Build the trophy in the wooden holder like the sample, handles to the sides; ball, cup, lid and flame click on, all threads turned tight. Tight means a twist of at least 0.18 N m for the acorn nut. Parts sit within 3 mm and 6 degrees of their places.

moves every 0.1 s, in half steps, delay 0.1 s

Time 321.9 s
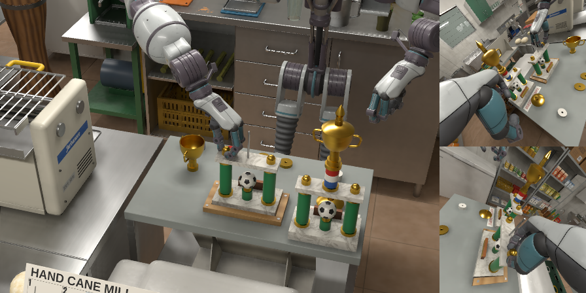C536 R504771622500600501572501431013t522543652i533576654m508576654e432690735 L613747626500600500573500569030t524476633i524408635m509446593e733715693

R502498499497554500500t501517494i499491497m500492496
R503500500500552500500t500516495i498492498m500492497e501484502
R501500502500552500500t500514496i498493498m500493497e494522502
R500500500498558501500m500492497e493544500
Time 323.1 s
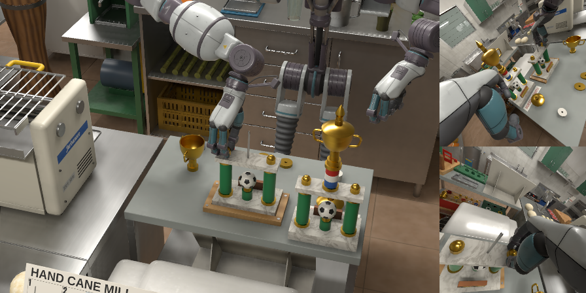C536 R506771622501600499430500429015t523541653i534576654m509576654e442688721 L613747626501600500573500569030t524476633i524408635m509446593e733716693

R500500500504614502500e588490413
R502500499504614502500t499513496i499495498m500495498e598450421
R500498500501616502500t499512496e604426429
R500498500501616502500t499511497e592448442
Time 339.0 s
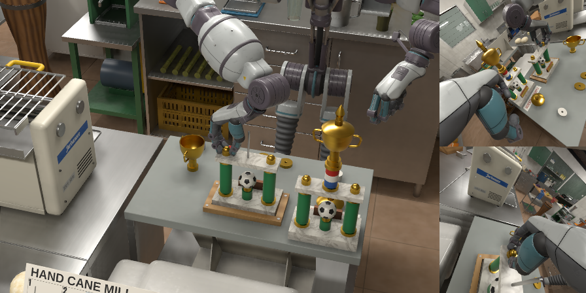C536 R506771621500600500427500568014t517542651i534576654m508576653e473678695 L614748626500600500573499569030t524476633i524408635m509446593e733716693

R500496503500502500500t510520494i498490497m500490496
Rt510520493
Rt506514496i498494498m500493497
R500496500t501503499i499499499m500499499e507490500
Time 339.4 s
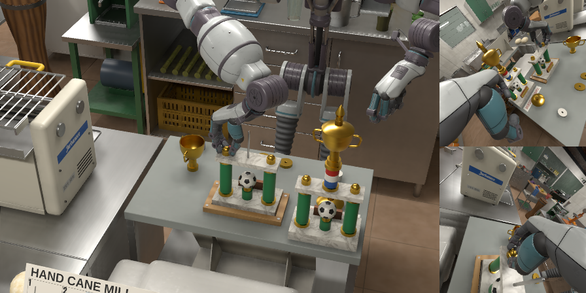C536 R506771622499600500429500570014t518542652i534576654m509576653e474679694 L613747626500600500573500569030t524476633i524408635m509446593e733716693

Rt500499500i500501500m500501500e512482499
R501494502e512478499
R501496502500494500500t500499500i500500499m500500499e507482500
R500498500500472500500i500501500m500501500e499480506
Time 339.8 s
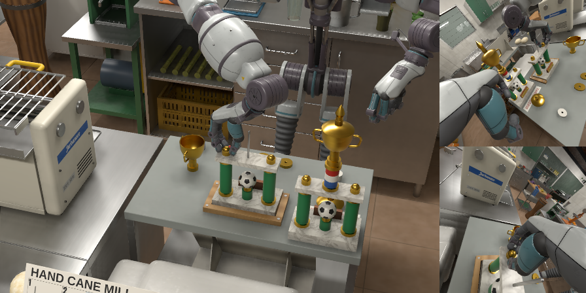C536 R506770622499600500428500570018t518539652i534578654m509577654e475676694 L613747626500600500573500569030t524476633i524408635m509446593e733715693

R500500500500444500500t500499500m500502500
R500500503500412500500i499501500
R500500503500392500500i499500500
R500498503500384500500i500499500
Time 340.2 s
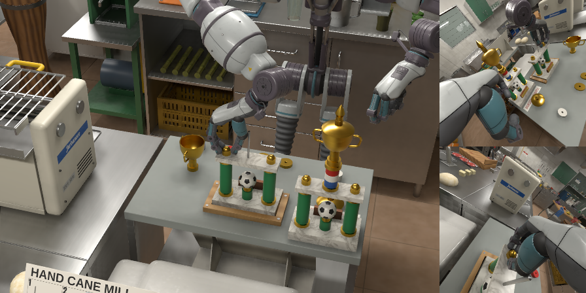C536 R505770621500600500404500527021t519538652i534579654m508579654e472671698 L613747626500600500573500569030t524476633i524408635m509446593e733715693

R501500504498382501500t499501499e429472565
R500500503498382501500
R500500503500382500500e415488587
R496498501499384498500e419498589
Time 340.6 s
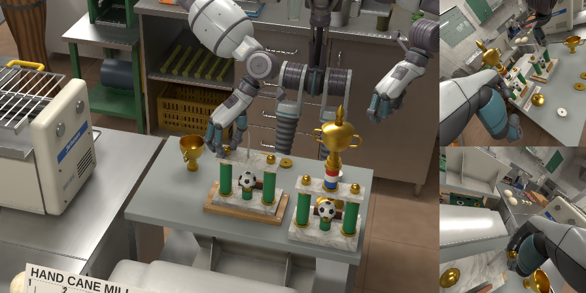C536 R506770622499600501418500443021t518538652i534578654m509579654e458666710 L614747626500600500573500569030t524476633i524408635m509446593e733716693

R496498501498390497500e423506589
R497504502499406496500
R497498500498420497500t500501500e456508558
R496500498500428497500
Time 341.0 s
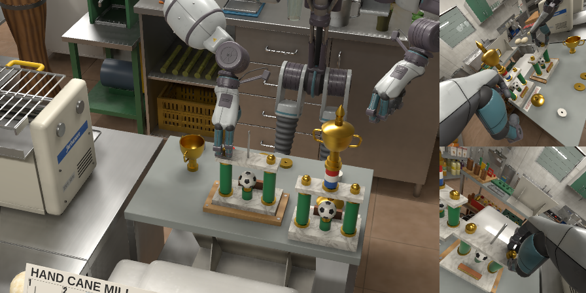C536 R505770622498600501480500402021t518538652i534578654m509579654e443667727 L613747626500600500573500569030t524476633i524408635m509446593e733716693

R499500498500438497500
R499502498500448497500e490498517
R496500498500452497500
R496498498500454497500
